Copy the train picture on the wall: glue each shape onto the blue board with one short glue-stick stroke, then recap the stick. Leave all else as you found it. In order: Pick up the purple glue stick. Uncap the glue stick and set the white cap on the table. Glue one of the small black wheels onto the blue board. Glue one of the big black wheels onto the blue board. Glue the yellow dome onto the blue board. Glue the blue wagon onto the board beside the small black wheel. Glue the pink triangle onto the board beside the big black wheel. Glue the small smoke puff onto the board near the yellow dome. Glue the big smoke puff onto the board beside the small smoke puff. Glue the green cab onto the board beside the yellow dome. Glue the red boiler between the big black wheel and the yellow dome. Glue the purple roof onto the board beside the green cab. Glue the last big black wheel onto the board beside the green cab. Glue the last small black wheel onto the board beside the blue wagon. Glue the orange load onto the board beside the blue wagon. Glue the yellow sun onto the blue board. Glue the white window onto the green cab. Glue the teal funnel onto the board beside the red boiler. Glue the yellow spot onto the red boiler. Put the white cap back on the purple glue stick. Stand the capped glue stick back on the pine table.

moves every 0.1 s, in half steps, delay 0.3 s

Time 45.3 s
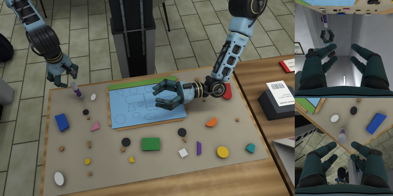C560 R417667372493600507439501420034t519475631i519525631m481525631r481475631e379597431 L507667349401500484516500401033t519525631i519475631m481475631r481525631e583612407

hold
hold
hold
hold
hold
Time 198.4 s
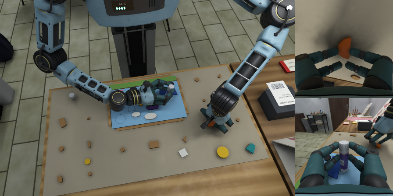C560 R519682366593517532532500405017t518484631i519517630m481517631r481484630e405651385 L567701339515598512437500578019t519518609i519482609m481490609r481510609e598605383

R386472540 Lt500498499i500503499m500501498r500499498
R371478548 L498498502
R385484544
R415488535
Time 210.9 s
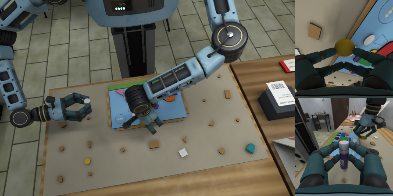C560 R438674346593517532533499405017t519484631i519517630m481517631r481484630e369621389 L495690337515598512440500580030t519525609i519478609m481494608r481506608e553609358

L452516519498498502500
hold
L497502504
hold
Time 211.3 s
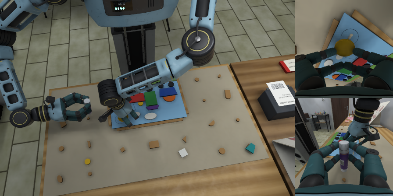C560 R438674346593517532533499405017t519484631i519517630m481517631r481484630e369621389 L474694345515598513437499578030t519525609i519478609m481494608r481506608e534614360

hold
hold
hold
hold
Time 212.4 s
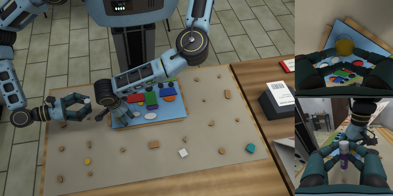C560 R439674346593517532532499405017t519484631i519517630m481517631r481484630e369621389 L471695346515598512437500578030t519525609i519478609m481494608r481506608e532614361

Rt499522490i501465478m501463477r501536477 L504522501
L502518502
L500512502
L500510502
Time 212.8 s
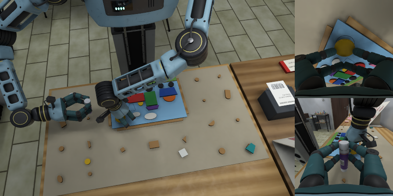C560 R439674346593517532532499405017t519484631i519517630m481517631r481484630e369621389 L472698345515598512437500578030t519525609i519478609m481494608r481506608e532616361

L502508502
L502506502
hold
hold
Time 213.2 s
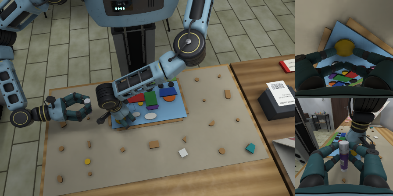C560 R439674346593517532532499405017t518484631i519517630m481517631r481484630e369621389 L472701345515598512437500578030t519525609i519478609m481494608r481506608e531617362

L502502502t500499500m500502499r500498499
L502498502i500501500m500501500r500499500
Lt500501500i500499500m500499500r500501500
L502494502t500502502i500497501m500497500r500503500
L504486503t500503503i500496502m500495500r500505500
R505498505 L508476499t500505504i500495503m500482501r500518501
R523496510 L526458488500502500500t500501501i500498501m500483502r500517502
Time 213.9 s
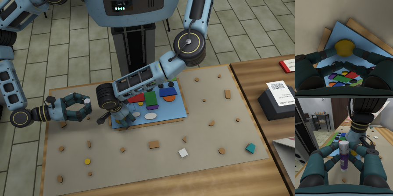C560 R439674346593517532532499405017t518484631i519517630m481517631r481484630e370621389 L472701345514598512437500578031t519525609i519478608m481493609r481507609e531617362

R546492516 L551446474500506500500t500498498
R575490522 L580450456500508500500
R598488530 L602464444500510500500t500497498i500504499m500502499r500498499
R616490535 L618480434500512500500t500497499m500502499r500498499
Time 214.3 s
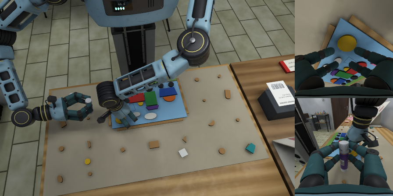C560 R441674346593517532532499405017t518484631i519517630m481517631r481484630e369621389 L474696344515598512438500578038t519528612i519474611m481478610r481522610e533615361

R626494537e523534496 L623490431500512498500t500496499
R626496537 L623496431500512498500t500500499i500500499m500502499r500498499
R622498536 L620498433500512498500t500498498i500503498m500505498r500495498
R623498538 L618502434500512500500t500499500i500501500m500501500r500499500
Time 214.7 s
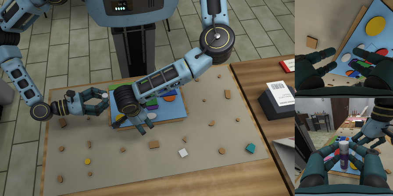C560 R458672351593517532533500406017t518484631i519517630m481517631r481484630e371624390 L492690333515598511443500582031t519524610i519477610m481477610r481523610e547609358

R627500539 L616504436500512500500t500498500i500501500
R625504539 L618514432498512500500
R618510535 L618524434498512498500r500501500
R599512528e554540480 L598530445498510498500
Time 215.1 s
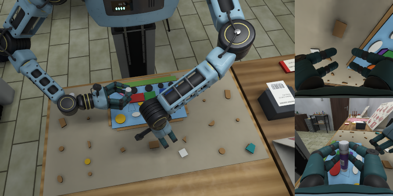C560 R480672358593517532533500406017t518484631i519517630m481517631r481484630e377632389 L513690321516598510449499586027t519522609i519478609m481479609r481520609e560607359

R577514523 L571528463
R544510515 L538520480498504500500
hold
hold
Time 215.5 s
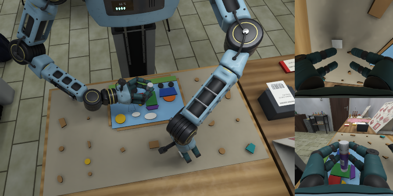C560 R500674363593517532533499406017t518484631i519517630m481517631r481484630e387641387 L533694310517598509455500589027t519522609i519478609m481478609r481521609e565607360

R502498502502500500500
hold
hold
hold
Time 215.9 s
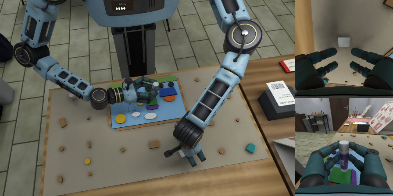C560 R503675364593517532533499405017t518484631i519517630m481517631r481484630e390643386 L536696308517598508456500590027t519522609i519478609m481478609r481522609e565609361

R500500502
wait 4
R500500500 L500498502
hold
hold
R500500502
hold
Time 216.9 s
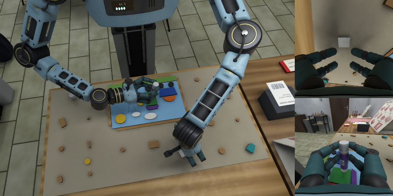C560 R504675364593517532533500405017t518484631i519517630m481517631r481484630e390643386 L536696308517598508456500590027t519522609i519478609m481478609r481522609e565609361

hold
R500512502 L498510502
R500524502498500502500 L498522502502500500500
R500534502 L498530502
R500534502 L500528502
R500528502 L500522502
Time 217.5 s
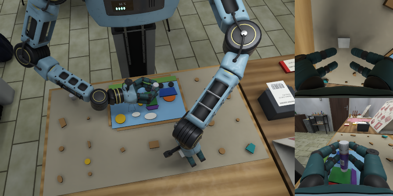C560 R503676364593517532533500405017t518484631i519517630m481517631r481484630e391643386 L535697308517598508456500590027t519522609i519478609m481478609r481522609e565609361

R497522504 L502514502t500495500i500505500m500505500r500495500
R488512500 L499508504
R478504498 Lt500495500i500505500m500505500r500495500
R478494498 L500500502t500501500i500499500m500505500r500495500
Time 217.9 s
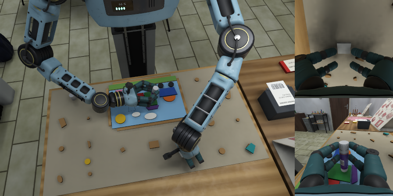C560 R503682364593518532533500405017t518484631i519517630m481517631r481484630e393645387 L535702308517598509456499590027t519521609i519478609m481478609r481522609e562612361

R486484500 Lt500501500i500499500m500505500r500495500
R494474501 Lm500505500r500495500
R495470503 Lm500505499r500495500
R478470511 Lm500505499r500495500
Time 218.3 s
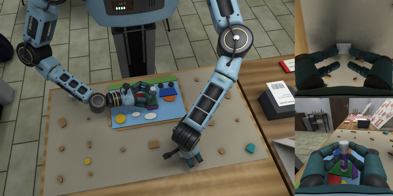C560 R500682364593518532533500405017t518484631i519517630m481517631r481484630e391645387 L535702308517598509456499590019t519518609i519482609m481484609r481516609e561613361

R457472517 Lm500505500r500495500
R427478527 Lm500505500r500495500
R405486537t501523489i500465479m500463476 Lm500505500r500495500
R394490541e427430535 Lt500499500i500501499m500500499r500499499
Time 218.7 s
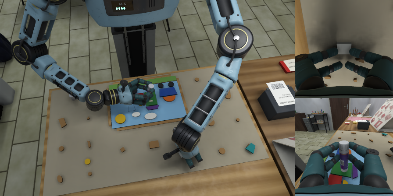C560 R498677365593518532532500405017t518484631i519517630m481517631r481484630e388642388 L535702308517598509456499590021t519518609i519481609m481490609r481510609e561613361

R396492540 L502498502t500498500i500504499m500501498r500498498
R416494533 Lt500498499
R437496524 L502498502t500498499i500504499m500503498
R465496515 L502498502
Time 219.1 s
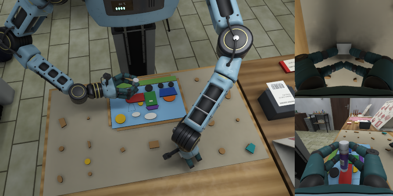C560 R481675370593518531532500405017t519484631i519517630m481517631r481484630e376633393 L535702308517598509456499590020t519518609i519481609m481493609r481507609e561613361

R485498508 Lr500498499
L502496502
L502494502
L499482504t500499500i500501499m500501499
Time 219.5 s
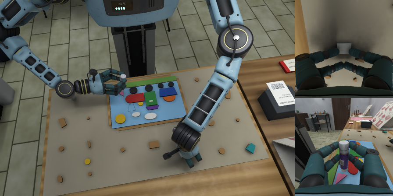C560 R471674374593518532532500405017t519484631i519517630m481517631r481484630e369623397 L535702308517598509456499590017t519517608i519484608m481493608r481506608e561613361

L497468508
L487452528500504500500
L475442553500508500500
L457448588500512500500m500502499
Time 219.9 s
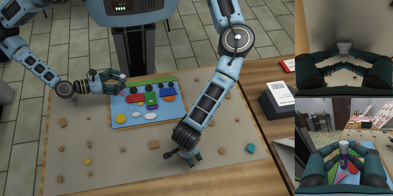C560 R470674374593518532533500405017t519484631i519517630m481517631r481484630e369623397 L535700308517598509456499590017t519517608i519484608m481493608r481506608e562612361

L445462613500516500500
L439480626502518500500
L437490627502518500500i500502499
L436498629502518500500t500498499
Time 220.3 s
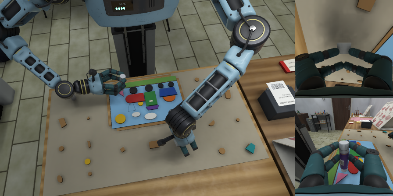C560 R470674374593518532533500405017t519484631i519517630m481517631r481484630e369623397 L530691318518598507461500592017t519517608i519483608m481493608r481506608e569606361

L434502631502520500500m500503499
L434508629502520500500
L438514622502518500500i500503499
L449518603502514500500r500497498
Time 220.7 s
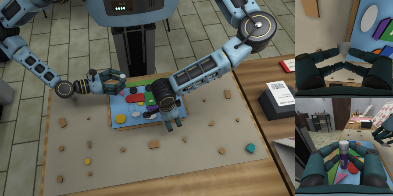C560 R470674374593518532533500405017t519484631i519517630m481517631r481484630e369623397 L518690340518598505472501596017t519517608i519483608m481493608r481506608e573604363

L460520581502510500500i500502499
L478512547m500502499r500498499
L492506523502504500500
hold
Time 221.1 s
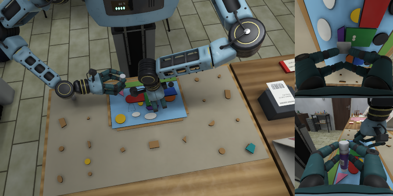C560 R470674374593518532533500405017t519484631i519517630m481517631r481484630e369623397 L508692360519598503482501598017t519516608i519483609m481494609r481506609e568608361

hold
hold
L502510502500500502500
L504520503
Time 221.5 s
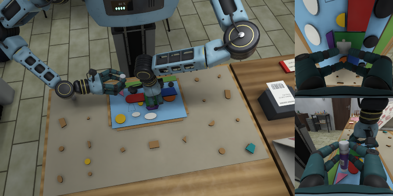C560 R470674374593518532533500405017t519484631i519517630m481517631r481484630e369623397 L506694364519598503485500599017t519516608i519483609m481494609r481506609e565610361

L503526505
L504524503
L502518502
L502514502
L502510502
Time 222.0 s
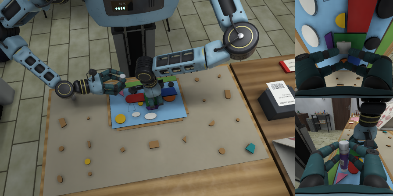C560 R470674374593518532533500405017t519484631i519517630m481517631r481484630e369623397 L506696364519598504485499599017t519516608i519483609m481494609r481506609e565611362

L502510502
hold
hold
hold
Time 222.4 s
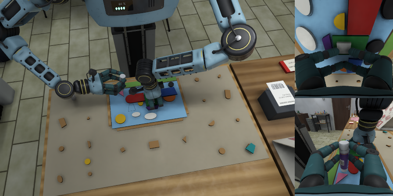C560 R470674374593518532533500405017t519484631i519517630m481517631r481484630e369623397 L506699364519598503485499599017t519516608i519483608m481494609r481506609e565612362

L502502502t500499500i500501500m500501499r500499499
L502500502t500500501i500500501m500501500r500501500
L502498502t500502500i500498500m500498500r500502500
L502494502t500501500i500499500m500499500r500501500
L502486500t500503500i500497500m500497500r500502500
L507472497t500508502i500492502m500483500r500516500
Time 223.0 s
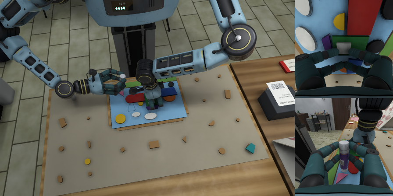C560 R470674374593518532533500405017t519484631i519517630m481517631r481484630e369623397 L506699364518598503485499599017t519516608i519483608m481493609r481507609e565613362

L528460480t500506501i500494501
L551452460
L581460436t500501500
L602474419t500501500
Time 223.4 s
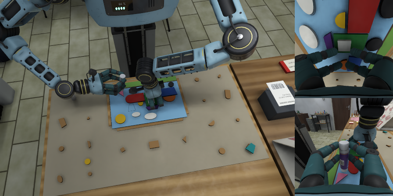C560 R470674374593518532533500405017t519484631i519517630m481517631r481484630e369623397 L507696364518598503485500599027t519522609i519478609m481485609r481515610e566611362

L612488411
L610496413
L591498428
L568498446
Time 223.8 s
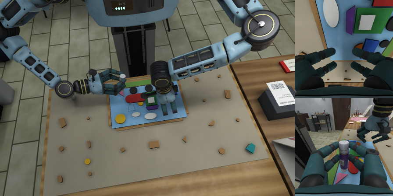C560 R470674374593518532533500405017t519484631i519517630m481517631r481484630e369623397 L521690352518598504485499599032t519524609i519476609m481476609r481524609e576604364

L537498470
hold
L504500499
L502500502498500500500
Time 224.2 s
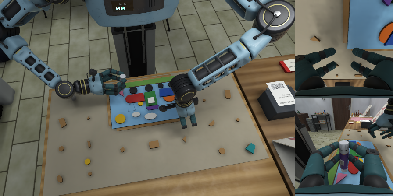C560 R471674374593518532533500405017t519484631i519517630m481517631r481484630e369623397 L536690339518598504484499599032t519524609i519476609m481476609r481524609e585600369

hold
hold
L500498502
hold
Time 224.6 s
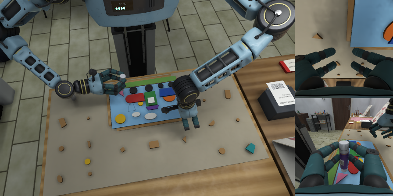C560 R470674374593518532533500405017t519484631i519517630m481517631r481484630e369623397 L537690338518598503485500599032t519524609i519476609m481476609r481524609e586600369

R500498502e494502497 Le502504500
Re491506494 Le504510501
Re487510494 L502498502e508516503
Re487512494 Le510518504
Re487512492 Le510522504
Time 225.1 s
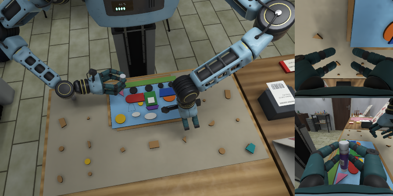C560 R470674374593518532533500405017t519484631i519517630m481517631r481484630e369623397 L537690339518598503485500599032t519524609i519476609m481476609r481524609e586600369

Re487512492 Le508524503
Re487512490 Le508526503
Re489510492 Le508524503
Re491510492 L502500502e506522503
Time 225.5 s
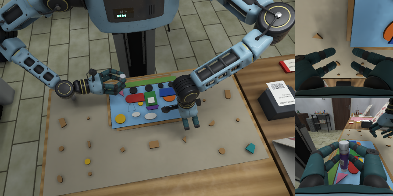C560 R470674374593518532533500405017t519484631i519517630m481517631r481484630e366625395 L537690339518598503485500599032t519524609i519476609m481476609r481524609e588603370

R502500502e493508493 Le504518503
L500502502
L500500502
hold
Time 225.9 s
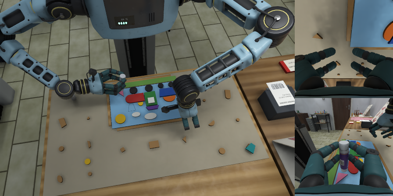C560 R470674374593518532533500405017t519484631i519517630m481517631r481484630e364626394 L537690339518598503485500599032t519524609i519476609m481476609r481524609e589607371

hold
R510500486 L513502496498486502500
R524500467 L528502490495470503500
R543502438 L550502480495446505500
R555506422500500498500 L565500472493428507500
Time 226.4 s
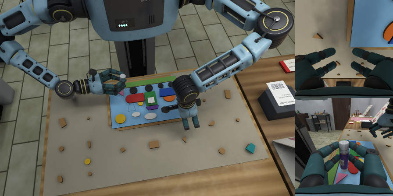C560 R470674374593518532533500405017t519484631i519517630m481517631r481484630e364627393 L537690339518598503485500599032t519524609i519476609m481476609r481524609e590608371

R553510424 L581500465492412509500
R542514440 L587498462492404509500
R524510467 L587498462495402507500
R510506487500502502500 L585498463495404505500
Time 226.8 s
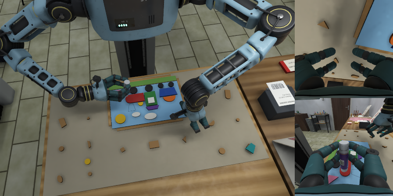C560 R476675365593517532533500406017t519484631i519517630m481517631r481484630e369638391 L544690335514599505458502591032t519524609i519476609m481476609r481524609e594609375

L583500465497406506500
L581498465499408506500
L581500463503408505500
L581500463505406505500
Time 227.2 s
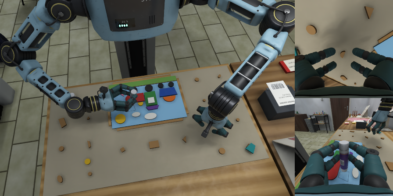C560 R482677357593517533533500406017t519484631i519517630m481517631r481484630e375646387 L559690328506600508414501551032t519524609i519476609m481476609r481524609e600610382

L585504461508404503500
L587508462508402501500
L585518463510404502500e480510474
L578524466510410502500e475518469
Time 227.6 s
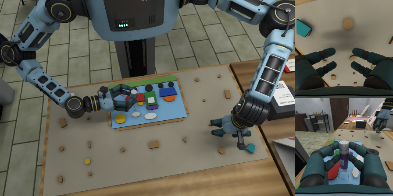C560 R482677357593517532533500405017t519484631i519517630m481517631r481484630e375646387 L573690321497599510400497496032t519524609i519476609m481476609r481524609e601612384

L563526472510428500500e469524467
L546522481508448499500e471522469
L524514490504470499500
hold
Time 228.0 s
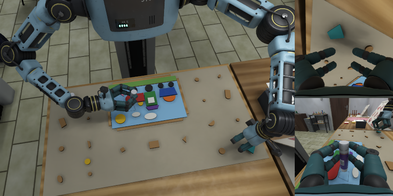C560 R482677357593517532533500405017t519484631i519517630m481517631r481484630e375646387 L588693315488599512420497441032t519524609i519476609m481476609r481524609e598614381

L500502500
hold
hold
hold
